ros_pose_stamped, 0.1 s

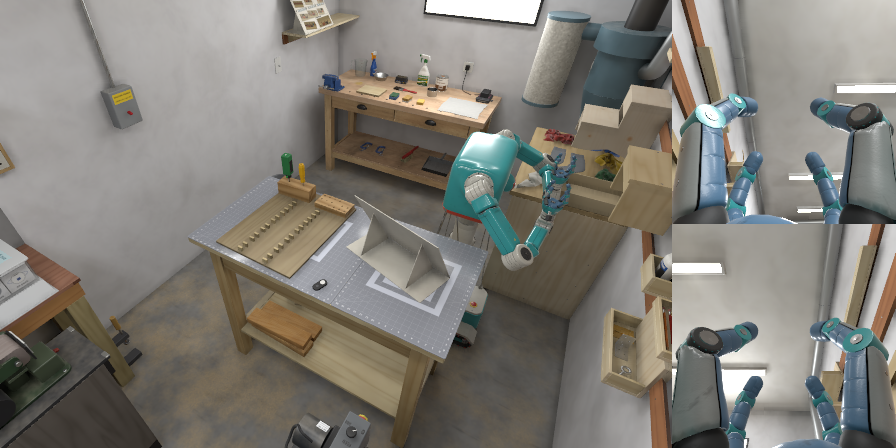R 338 -140 1214, -1 0 100, 73 68 1, 65, tips 0 -39 123, 39 0 123, 0 39 123, -39 0 123. L 347 142 1214, -2 0 100, -69 73 -1, 65, tips 0 40 123, 39 0 123, 0 -39 123, -40 0 123. Base. Camera 145 -1784 2123, -37 68 -63, 88 48 0
right_pose: {position: {x: 0.3377, y: -0.1397, z: 1.2139}, orientation: {x: 0.002, y: -0.006, z: -0.400, w: 0.916}}
right_gripper: {position: 0.0653}
right_thumb: {thumb_x: 0.0000, thumb_y: -0.0393, thumb_z: 0.1232}
right_index: {index_x: 0.0392, index_y: 0.0000, index_z: 0.1228}
right_middle: {middle_x: 0.0000, middle_y: 0.0394, middle_z: 0.1230}
right_ring: {ring_x: -0.0394, ring_y: 0.0000, ring_z: 0.1231}
left_pose: {position: {x: 0.3466, y: 0.1416, z: 1.2139}, orientation: {x: -0.002, y: -0.009, z: 0.369, w: 0.929}}
left_gripper: {position: 0.0655}
left_thumb: {thumb_x: 0.0000, thumb_y: 0.0396, thumb_z: 0.1228}
left_index: {index_x: 0.0394, index_y: 0.0000, index_z: 0.1231}
left_middle: {middle_x: 0.0000, middle_y: -0.0393, middle_z: 0.1234}
left_ring: {ring_x: -0.0397, ring_y: 0.0000, ring_z: 0.1230}
base: {forward: 0.0000, left: 0.0000, turn_left: 0.000}

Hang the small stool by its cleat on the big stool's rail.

finished: true
